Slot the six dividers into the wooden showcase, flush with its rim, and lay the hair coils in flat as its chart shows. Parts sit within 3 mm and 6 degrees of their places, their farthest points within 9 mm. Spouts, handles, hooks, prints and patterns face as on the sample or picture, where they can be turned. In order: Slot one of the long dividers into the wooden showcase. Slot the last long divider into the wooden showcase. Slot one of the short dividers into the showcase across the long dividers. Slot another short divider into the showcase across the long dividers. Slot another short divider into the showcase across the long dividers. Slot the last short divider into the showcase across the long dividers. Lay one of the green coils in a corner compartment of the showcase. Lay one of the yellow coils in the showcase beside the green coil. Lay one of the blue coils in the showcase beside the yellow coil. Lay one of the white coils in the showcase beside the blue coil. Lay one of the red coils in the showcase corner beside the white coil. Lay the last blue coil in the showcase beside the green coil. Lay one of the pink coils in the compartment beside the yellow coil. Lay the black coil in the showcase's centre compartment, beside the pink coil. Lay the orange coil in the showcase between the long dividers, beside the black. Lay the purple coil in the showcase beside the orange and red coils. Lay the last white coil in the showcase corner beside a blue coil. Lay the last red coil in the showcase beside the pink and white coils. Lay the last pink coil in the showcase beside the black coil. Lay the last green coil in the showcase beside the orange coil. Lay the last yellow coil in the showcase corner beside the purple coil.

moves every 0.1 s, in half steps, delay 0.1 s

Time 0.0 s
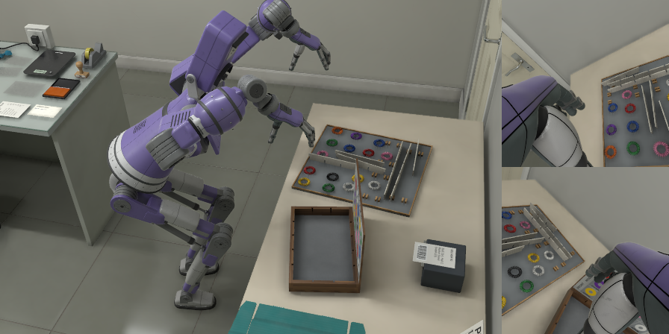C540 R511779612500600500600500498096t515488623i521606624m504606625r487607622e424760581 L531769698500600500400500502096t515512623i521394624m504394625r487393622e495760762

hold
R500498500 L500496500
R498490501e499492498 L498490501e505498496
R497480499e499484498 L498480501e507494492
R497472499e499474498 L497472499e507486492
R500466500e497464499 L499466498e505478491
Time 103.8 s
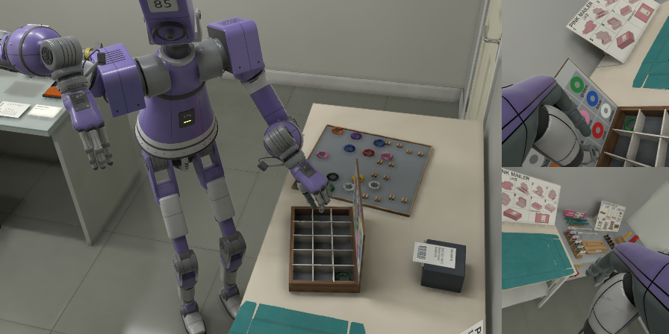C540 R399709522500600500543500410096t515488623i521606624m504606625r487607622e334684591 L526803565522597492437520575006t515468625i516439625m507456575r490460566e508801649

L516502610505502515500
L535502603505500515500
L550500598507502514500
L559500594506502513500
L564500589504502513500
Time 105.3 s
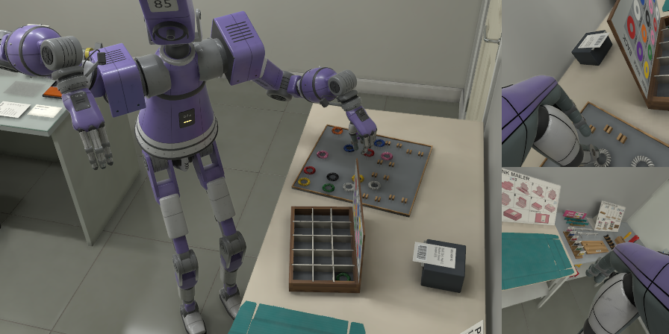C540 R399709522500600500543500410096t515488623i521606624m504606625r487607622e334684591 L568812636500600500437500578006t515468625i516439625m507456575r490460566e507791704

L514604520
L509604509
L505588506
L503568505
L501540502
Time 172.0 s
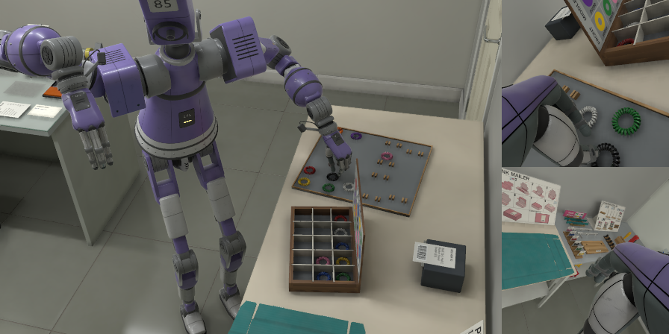C540 R399709522500600500543500410096t515488623i521606624m504606625r487607622e334684591 L550840645500600500437500578005t515467624i516439625m506456574r490460566e502770727

L497520499
L498526501
L498526501
L500520500
L500516500
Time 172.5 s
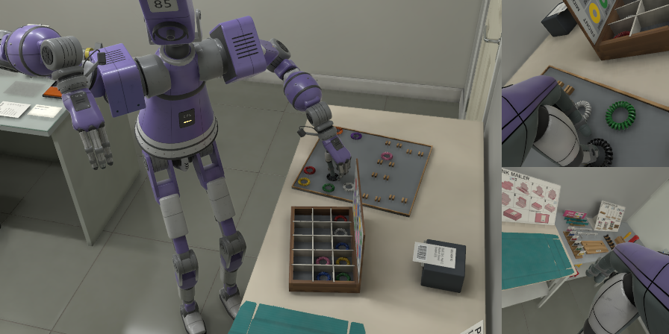C540 R399709522500600500543500410096t515488623i521606624m504606625r487607622e334684591 L550846645500600500437500578005t515467624i516439625m506456574r490460566e502772726

hold
hold
hold
Lt500495500i500504500
hold
Li500504500
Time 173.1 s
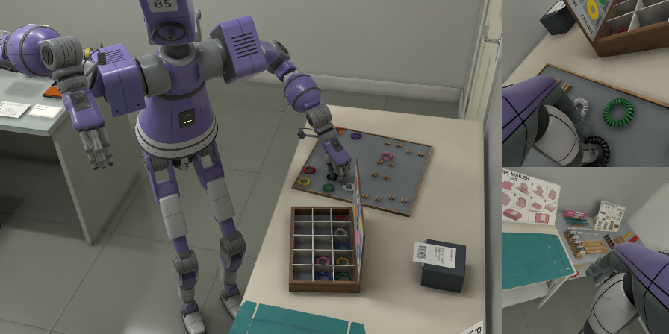C540 R399709522500600500543500410096t515488623i521606624m504606625r487607622e334684591 L550847644500600500437500578002t515465624i516441625m506456574r490460566e501773725

Lt500497499i500503499
Lt501496499i501504499m500501497r500500498
Lm500500497r500500497
Lm500500497
Lt500497499m500500497r500500497
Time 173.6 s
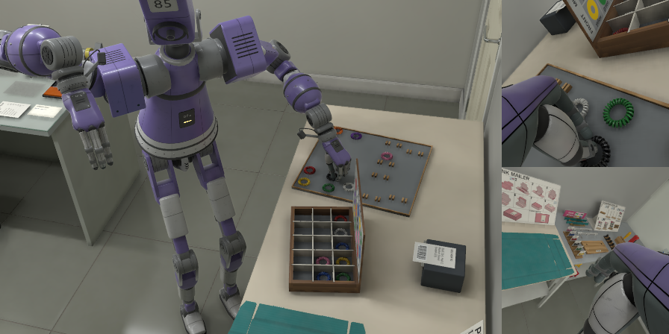C540 R399709522500600500543500410096t515488623i521606624m504606625r487607622e334684591 L550847645500600500437500578000t515462624i516443625m506456572r490460564e501773725

L500496500i500503499m500500497r500499498
L500490500r500499498
L500478500
L500462500
L500462500
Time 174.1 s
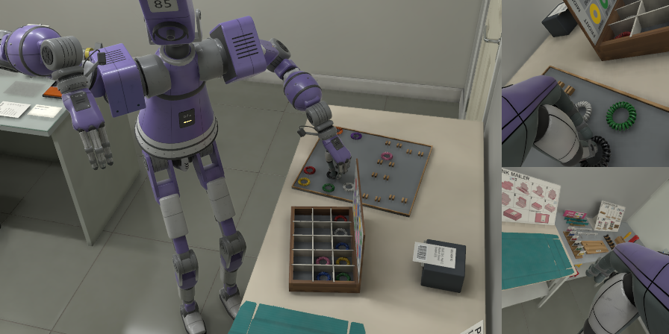C540 R399709522500600500543500410096t515488623i521606624m504606625r487607622e334684591 L550844644500600500437500578000t515462624i516444625m506456569r490459561e502772726

L500478500
hold
hold
hold
L493478490496500497500
